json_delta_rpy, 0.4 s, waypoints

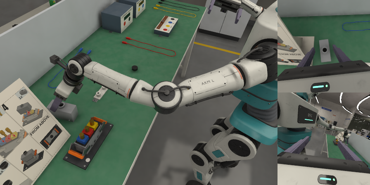R 341 -148 308, -33 94 -7, 93 33 14, 128. L 613 654 103, 45 24 -86, 47 -88 0, 80. Base. Camera 4 877 753, 45 -54 -71, -74 -67 4

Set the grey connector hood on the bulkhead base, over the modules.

{"right": {"position": {"x": -0.2, "y": -0.3, "z": 0.0}}, "left": {"position": {"x": 0.1, "y": -2.2, "z": -52.5}, "rotation": {"roll": -0.1, "pitch": 0.0, "yaw": -1.3}}, "base": {"forward": 0.0, "left": 0.1, "turn_left": 0.0}}
